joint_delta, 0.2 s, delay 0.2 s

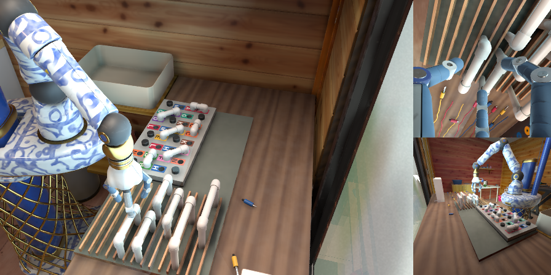R joints 77 27 35 113 -20 45 -13, 338 -313 146, 2 0 -100, 95 -32 2, 61, tips 0 -38 147, 34 19 147, -33 19 147. Torso joints 548. Base. Camera 540 -947 920, 0 76 -65, 100 0 1

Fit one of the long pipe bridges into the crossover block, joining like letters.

R511557492458453505472499t500500500i500500500m499500500 B500500500
